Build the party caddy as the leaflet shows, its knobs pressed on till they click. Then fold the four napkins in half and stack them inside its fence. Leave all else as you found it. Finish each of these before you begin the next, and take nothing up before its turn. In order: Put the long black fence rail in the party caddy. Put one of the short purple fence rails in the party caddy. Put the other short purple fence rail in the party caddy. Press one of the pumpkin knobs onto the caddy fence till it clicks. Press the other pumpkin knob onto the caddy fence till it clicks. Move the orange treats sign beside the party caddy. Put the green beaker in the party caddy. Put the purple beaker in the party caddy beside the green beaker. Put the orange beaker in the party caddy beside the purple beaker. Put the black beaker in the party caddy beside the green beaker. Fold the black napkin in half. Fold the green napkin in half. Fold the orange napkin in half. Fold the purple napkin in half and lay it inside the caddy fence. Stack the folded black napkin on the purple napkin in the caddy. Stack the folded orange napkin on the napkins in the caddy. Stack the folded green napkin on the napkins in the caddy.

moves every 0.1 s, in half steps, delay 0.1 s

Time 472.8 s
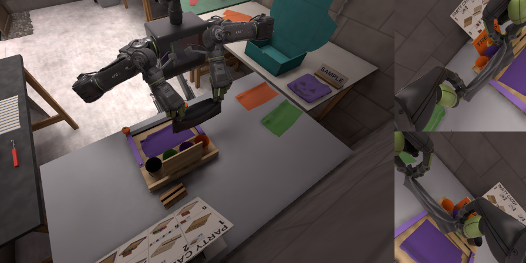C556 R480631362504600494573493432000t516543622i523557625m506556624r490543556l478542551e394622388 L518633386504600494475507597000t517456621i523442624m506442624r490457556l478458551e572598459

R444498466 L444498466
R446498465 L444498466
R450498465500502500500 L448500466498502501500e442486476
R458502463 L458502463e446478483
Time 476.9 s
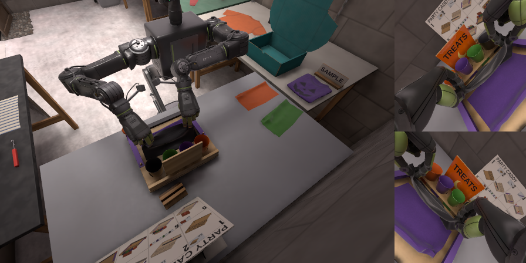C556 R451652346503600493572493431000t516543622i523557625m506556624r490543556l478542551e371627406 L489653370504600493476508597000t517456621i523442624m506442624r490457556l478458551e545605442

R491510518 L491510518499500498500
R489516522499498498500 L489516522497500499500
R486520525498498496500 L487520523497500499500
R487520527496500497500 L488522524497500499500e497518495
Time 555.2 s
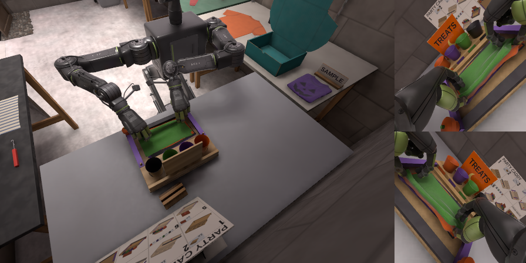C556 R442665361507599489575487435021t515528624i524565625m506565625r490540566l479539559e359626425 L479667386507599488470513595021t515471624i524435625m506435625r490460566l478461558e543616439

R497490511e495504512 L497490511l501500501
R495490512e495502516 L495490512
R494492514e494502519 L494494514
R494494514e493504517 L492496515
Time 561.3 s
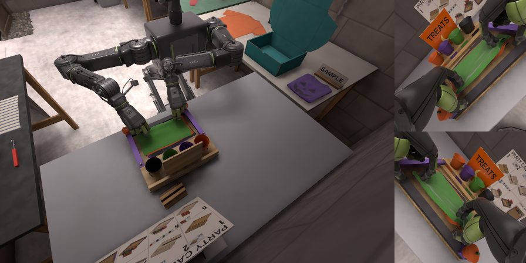C556 R439665369502600498576498435032t515523624i524571625m506571625r490540566l479539559e358626427 L474667394501600498471502596033t514477624i524429625m506429625r490460566l479461560e542615439

R494500514 L495500512
R493496513 L496496509
R496490509 L498490505
R500484504 L500484504
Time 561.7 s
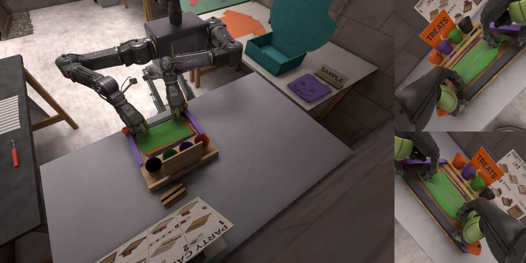C556 R437665372502600498576498435032t515523624i524571625m506571625r490540566l479539559e357627430 L473667396501600498471502596033t514477624i524429625m506429625r490460566l479461560e541614439

R503480501 L501480502
R503476496 L504476498
R506470490 L508470494
R511466486 L511464490e499464507
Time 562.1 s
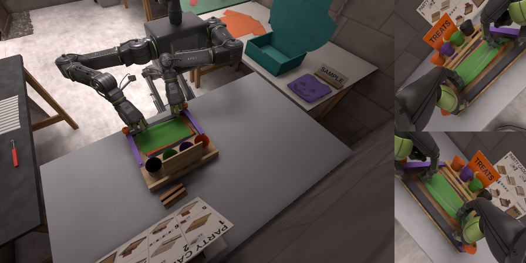C556 R437661371502600498576498435032t515523624i524571625m506571625r490540566l479539559e357627430 L473663395501600499471502596033t514477624i524429625m506429625r490460566l479461560e541613439

R511464483 L511462487e501454511
R511464483 L511462487e500464509
R509470486 L511468490e501480506
R506478490 L508478494
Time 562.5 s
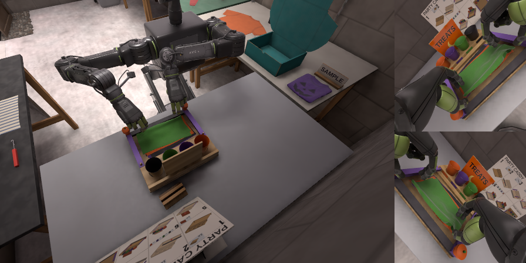C556 R439653368502600498576498435032t515523624i524571625m506571625r490540566l479539559e359627424 L475655393501600499471502596033t514477624i524429625m506429625r490460566l479461560e541605441

R504488495 L504488498
hold
hold
hold
R502498499500502500500 L506494503t501512500i500488500m500488500
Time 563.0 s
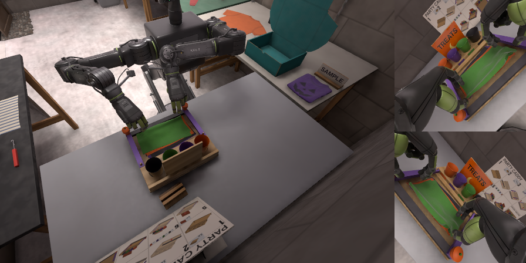C556 R440652367502600498576498435032t515523624i524571625m506571625r490540566l479539559e360626422 L475653392501600499471502596033t514477624i524429625m506429625r490460566l479461560e542604441

R504496495500504500500 L511486503t501514500i500487500m500487500e504478507
R509492491498508501500 L520472503i500489500m500489500e510460515
R511490486497510499500 L528464506497500499500t500505500e515464517
R514490484497510499500 L533460508e523474518
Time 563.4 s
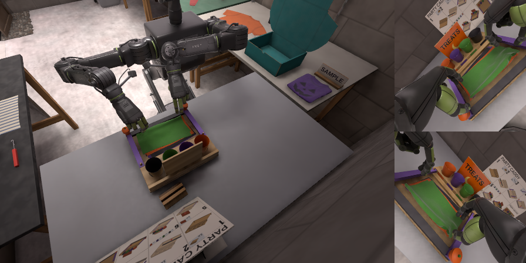C556 R440651365502600498574497432032t515523624i524571625m506571625r490540566l479539559e361626421 L478649392501600498471502596058t515490624i524417625m506416625r490460566l479461560e543599443

R515488481497510499500 L538458507t500504500i500496500m500496500e525468523
R515490481496510497500 L549460513500498500500t500515500i500484500m500484500e534462530
R514492484496508497500 L561464522t500521499i500479499m500479500e547466534
R513496486497508499500 L570470531500496500500e560480537
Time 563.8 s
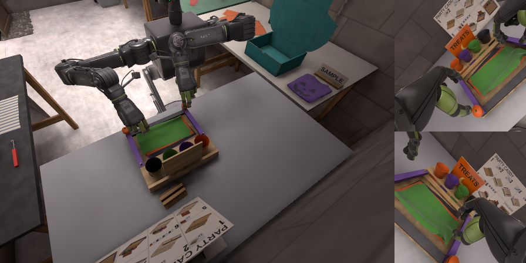C556 R443649360503600496568495427032t515523624i524571625m506571625r490540566l479539559e363625417 L488641394502600497470503595079t515500625i524405626m506406626r490460566l479461560e550592448

R512496485497506499500 L578476534e565490538
R511498486497506499500 L581480535503496501500e568496544
R511498486496506497500 L581478535503496501500m500499500
R511498487496506497500 L582480536503496501500
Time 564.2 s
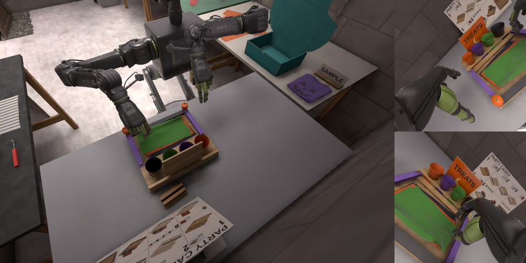C556 R446649357504600494565493424032t515523624i524571625m506571625r490540566l479539559e365625414 L504637401501600498467502594096t515512623i524394624m506394625r490460566l479461560e565589457

R511496487497506499500 L582480536503496501500
R511496487497506499500 L582480536503496501500
R511496487496506497500 L580482537503496501500
R510498488 L576486537e550506562
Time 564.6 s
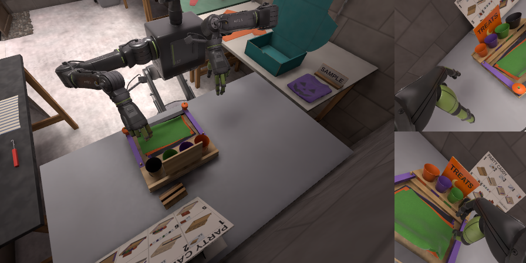C556 R448649354505600492561491421032t515523624i524571625m506571625r490540566l479539559e367625412 L522632409500600499465501593096t515512623i524394624m506394625r490460566l479461560e579591469

R508500489497504499500 L572490539500496500500
R507500492497504499500 L569492538
R508498494496502497500 L566494536500496500500
R506498495496502497500 L562494533
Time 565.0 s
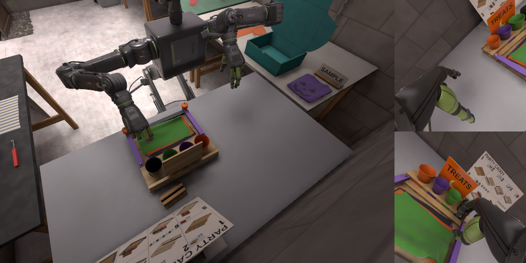C556 R450649351506599490558488420032t515523624i524571625m506571625r490540566l479539559e368624410 L537631417500600499462501593096t515512623i524394624m506394625r490460566l479461560e589594483

R506500495 L557496531502498499500
R505500497499502498500 L542496525
R504498498 L527496517
L514498509500498500500
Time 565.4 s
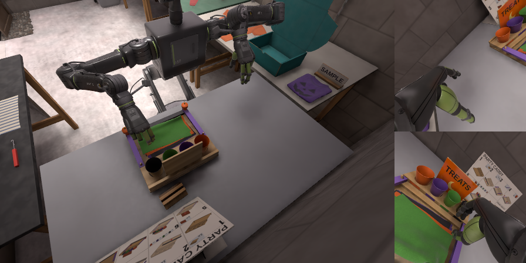C556 R451649350507599489557487419032t515523624i524571625m506571625r490540566l479539559e368624409 L547630423500600500461500592096t515512623i524394624m506394625r490460566l479461560e595597494

hold
hold
hold
Rt505502501i500504500m500501501
Rt529515498i501523499m500512503r500499507l500500501
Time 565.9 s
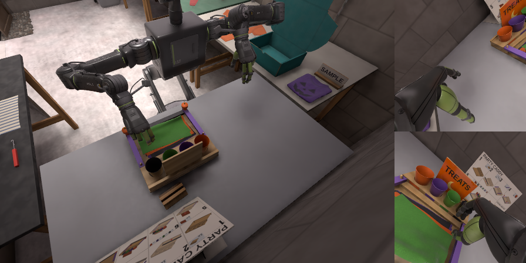C556 R451649350507599489557486419032t515523624i524571625m506571625r490540566l479539559e368624409 L548630423500600500460500592096t515512623i524394624m506394625r490460566l479461560e596598496

Rt548535485i502546492m500543502r498506532l500499513
Rt546553468i502556481m499563491r494546553l493522540
Rt520561457i501546475m498560480r488595530l481565537
Rt494550461i500523483m498540476r493591503l479578514
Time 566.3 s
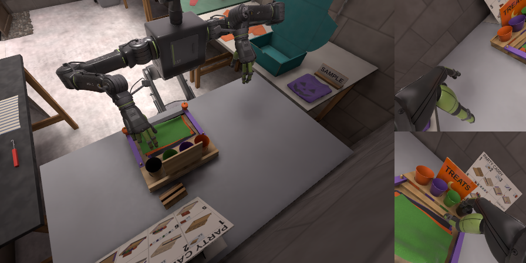C556 R451649350507599489557486419044t563554612i526615619m506612628r488547601l479539577e368624409 L548630423500600500460500592096t515512623i524394624m506394625r490460566l479461560e596598495

Rt484529479i500509492m499519484r499559479l486559489
Rt491508495i499499502m500506494r501516489l497523487
Rt497494506i494479517m499481513r501498502l501504496
Rt495479512i490447527m499428518r503453519l503480511
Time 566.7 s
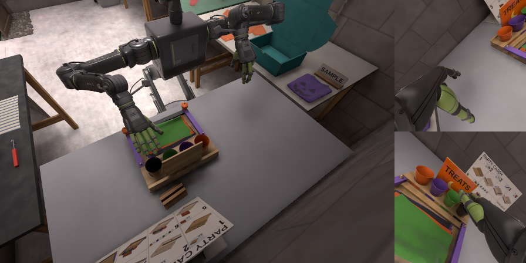C556 R451649350507599489557486419027t558603575i526639602m504651605r481640602l459618591e368624409 L548630423500600500460500592096t515512623i524394624m506394625r490460566l479461560e596598495

Rt484465512i493422520m501400485r507412498l511440508
Rt472456502i497432506m503420455r508413461l517425479
Rt472462494i500461497m503464454r507449451l514445461
Rt480475493m501493478
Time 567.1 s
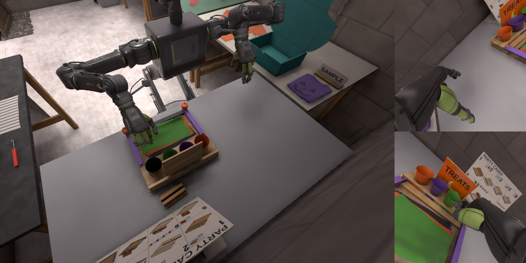C556 R451649350507599489557486419000t542570588i517564628m505550598r488553602l468558598e368624409 L548630423500600500460500592096t515512623i524394624m506394625r490460566l479461560e596598495

Ri500498500m500499494l503498486
Rt496498498i500497499m500500498r500500494l501500494
R502500499t498499499i500497499l500500496
R503504496498500501500m500500499r500501496l500501496
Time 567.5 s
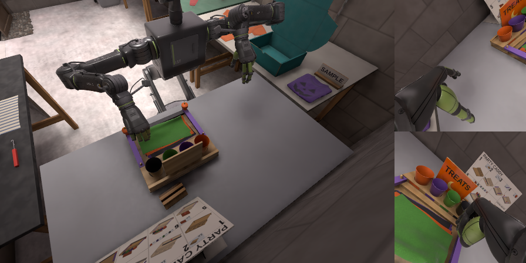C556 R451649350507599489557486419000t523545581i517550625m506544575r490539570l477538563e368624409 L548630423500600500460500592096t515512623i524394624m506394625r490460566l479461560e596598495

R503510494t499499500
R506518490
R509522486
R508526485497500499500i500501500
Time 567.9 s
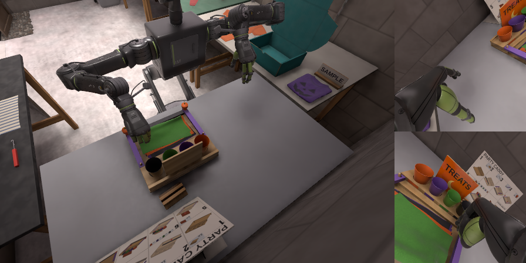C556 R451651348507599488557486419000t521544580i517547624m506544574r490540566l477539560e369625409 L548630423500600500460500592096t515512623i524394624m506394625r490460566l479461560e596598495

R509526486
R507526487
R506526490i500502501
R503526494i500502501
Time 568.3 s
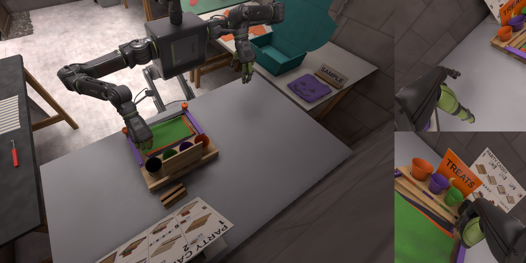C556 R453658344507599487557485419000t521544580i518546624m506544574r490540566l477539559e370625407 L548630423500600500460500592096t515512623i524394624m506394625r490460566l479461560e596598495

R504524498499500498500
R502522499
R503522501
R503522501
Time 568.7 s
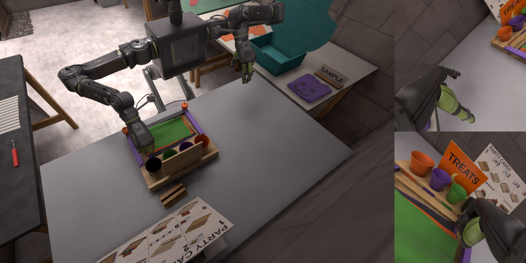C556 R454663343508599487557485419000t521544581i518548625m506544574r490540566l477539559e370626407 L548630423500600500460500592096t515512623i524394624m506394625r490460566l479461560e596598495

R503518501
R502512499
hold
R501500502
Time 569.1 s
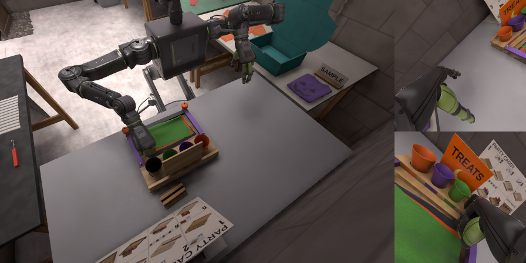C556 R454668342508599487557485419000t521544581i518548625m506544574r490540566l477539559e370627407 L548630423500600500460500592096t515512623i524394624m506394625r490460566l479461560e596598495

hold
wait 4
R499496503
hold
hold
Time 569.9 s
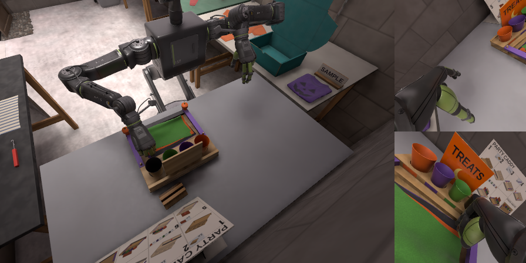C556 R454668342508599487557485419000t521544581i518548625m506544574r490540566l477539559e370627407 L548630423500600500460500592096t515512623i524394624m506394625r490460566l479461560e596598495

hold
R503498501
R504500498
R503504494
R503506494
R503508496
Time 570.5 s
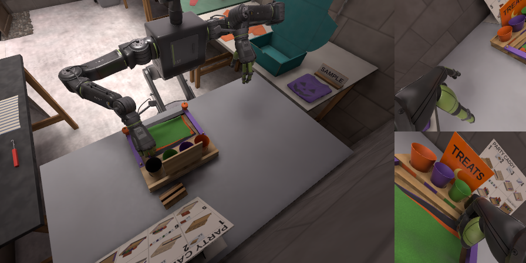C556 R454669342508599487557484419000t521544581i518548625m506544574r490540566l477539559e371627407 L548630423500600500460500592096t515512623i524394624m506394625r490460566l479461560e596598495

R501508497
R502506499
R503502501
hold
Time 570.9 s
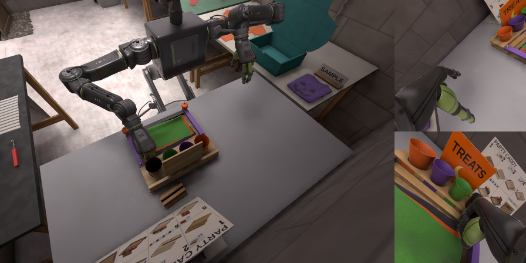C556 R454671341508599487557485419000t521544581i518548625m506544574r490540566l477539559e371627406 L548630423500600500460500592096t515512623i524394624m506394625r490460566l479461560e596598495

R501498502
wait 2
R501498502
R501500502
hold
R501500502
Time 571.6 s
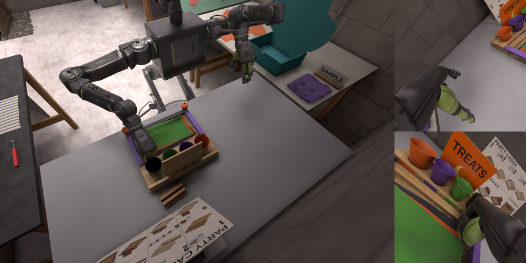C556 R454671341508599487557484419000t521544581i518548625m506544574r490540566l477539559e371627406 L548630423500600500460500592096t515512623i524394624m506394625r490460566l479461560e596598495

R501500502
hold
hold
hold
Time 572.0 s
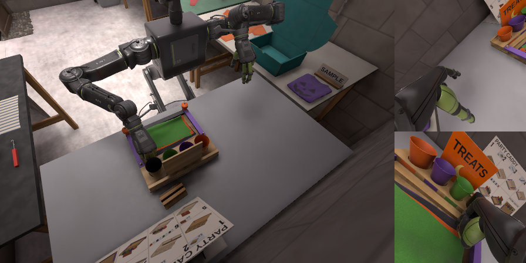C556 R454672341508599487557484419000t521544581i518548625m506544574r490540566l477539559e371627406 L548630423500600500460500592096t515512623i524394624m506394625r490460566l479461560e596598495

R501498502
hold
hold
R499498503
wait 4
R501500502
hold
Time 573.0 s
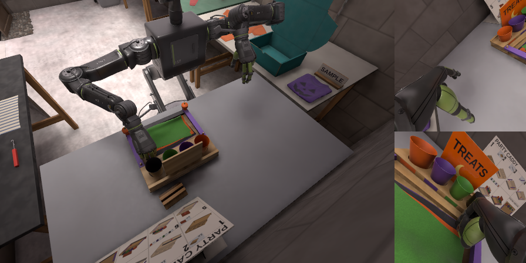C556 R454672341508599487557484419000t521544581i518548625m506544574r490540566l477539559e371627406 L548630423500600500460500592096t515512623i524394624m506394625r490460566l479461560e596598495

hold
Ri499500500
R501500502
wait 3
R497500504
R496498505
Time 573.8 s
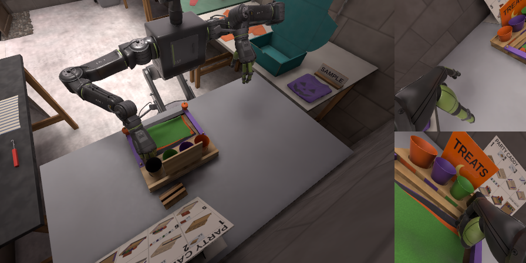C556 R454672341508599487557484419000t521544581i517548625m506544574r490540566l477539559e371627406 L548630423500600500460500592096t515512623i524394624m506394625r490460566l479461560e596598495

R497498506
R497498506
R496498505
R496498505
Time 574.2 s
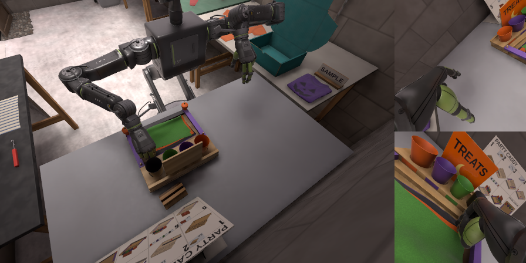C556 R453672342508599487557484419000t521544581i517548625m506544574r490540566l477539559e370627407 L548630423500600500460500592096t515512623i524394624m506394625r490460566l479461560e596598495

R496498505
R496498505
R498498505
R498498505
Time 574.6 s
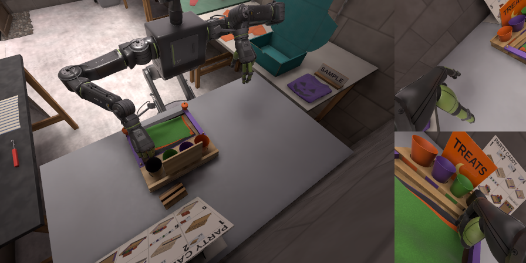C556 R452672342508599487557484419000t521544581i517548625m506544574r490540566l477539559e369627408 L548630423500600500460500592096t515512623i524394624m506394625r490460566l479461560e596598495

Ri500499500
hold
hold
R503496501
R501492502
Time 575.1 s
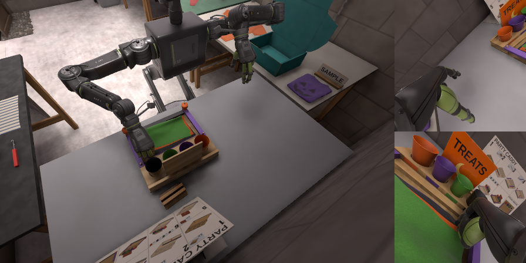C556 R452672343508599487557484419000t521544581i517548625m506544574r490540566l477539559e369627409 L548630423500600500460500592096t515512623i524394624m506394625r490460566l479461560e596598495

R501484502
R501476502
R501470502
R501466502
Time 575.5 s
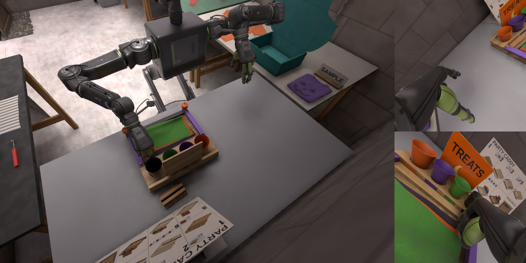C556 R452669343508599487557485419000t521544581i517548624m506544574r490540566l477539559e369627409 L548630423500600500460500592096t515512623i524394624m506394625r490460566l479461560e596598495

R500460500
R498454501
R496446505
R494440505
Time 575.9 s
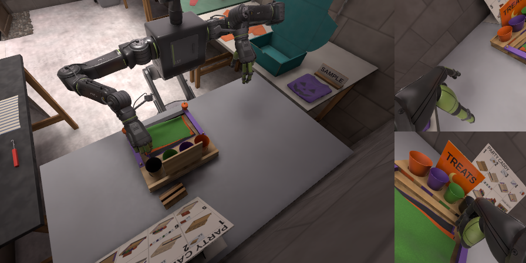C556 R451660343508599487557484419000t521544581i517548624m506544574r490540566l477539559e369626409 L548630423500600500460500592096t515512623i524394624m506394625r490460566l479461560e596598495

R488438504
R481438503501500502500
R469442500502502504500
R456448498504502503500
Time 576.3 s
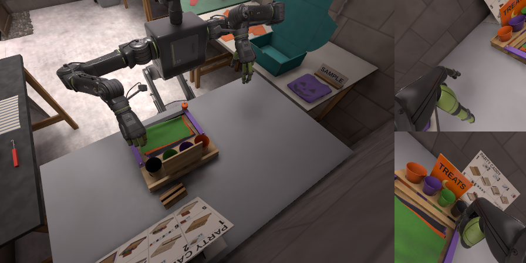C556 R448647343508599487557485419000t521544581i517548624m506544574r490540566l477539559e369625409 L548630423500600500460500592096t515512623i524394624m506394625r490460566l479461560e596598495

R442454496506504503500
R432456495507504505500
R426458491507504505500
R423460490509504504500
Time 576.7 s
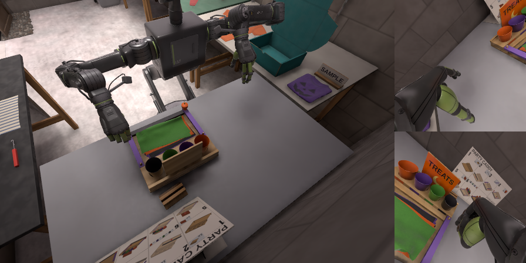C556 R435638342505600491556490417000t521544581i517548624m506544574r490540566l477539559e367624411 L548630423500600500460500592096t515512623i524394624m506394625r490460566l479461560e596598495

R424462492510504506500
R428464492507504505500
R441468495505504506500
R453474495505502504500
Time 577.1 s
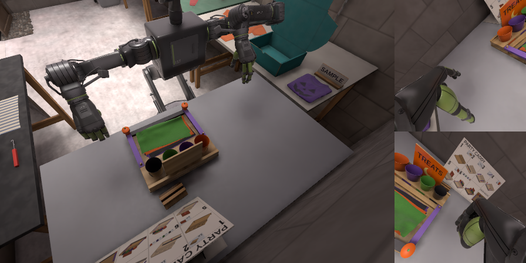C556 R418630341502600497554497416000t521544581i517548624m506544574r490540566l477539559e366624412 L548630423500600500460500592096t515512623i524394624m506394625r490460566l479461560e596598496

R467482497504502503500
R479488499
R491494500
R498496501501500502500
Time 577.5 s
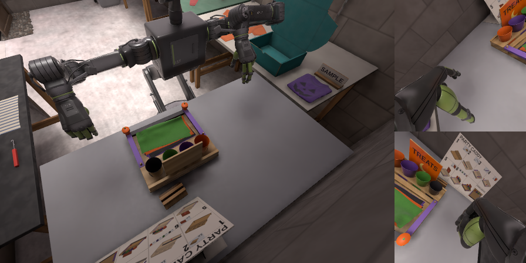C556 R412627340500600499553499415000t521544581i517548624m506544574r490540566l477539559e367623412 L548630423500600500460500592096t515512623i524394624m506394625r490460566l479461560e596598496

hold
hold
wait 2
Rt500500502i500503501
Rt499498517i498517504
